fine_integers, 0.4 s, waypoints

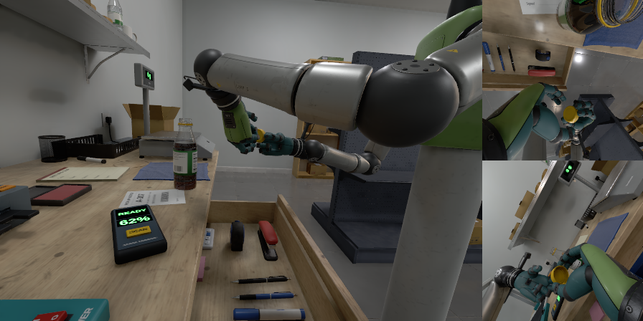R 524 129 316, 26 95 18, 97 -26 0, 32, tips 15 21 124, 24 68 125, 6 69 125, -11 42 56, -22 42 51. L 536 172 328, -29 -95 -15, -4 -15 99, 58, tips 15 -11 124, 24 -83 126, 6 -83 126, -10 -40 66, -22 -39 60. Camera 351 763 376, 33 -92 -21, -94 -35 6
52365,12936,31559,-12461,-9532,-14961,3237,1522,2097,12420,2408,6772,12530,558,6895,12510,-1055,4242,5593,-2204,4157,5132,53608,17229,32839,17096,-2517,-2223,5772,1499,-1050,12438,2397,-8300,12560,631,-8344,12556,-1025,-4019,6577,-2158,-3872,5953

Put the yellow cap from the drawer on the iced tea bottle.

52372,12864,31980,-12143,-9283,-15139,1739,1728,4337,11847,2239,5599,12225,544,5741,12116,-1029,4233,5593,-2134,4078,5208,53380,16707,32726,17089,-2515,-2232,5783,1503,-1044,12438,2394,-8318,12560,628,-8360,12558,-1032,-4019,6584,-2097,-3887,5888
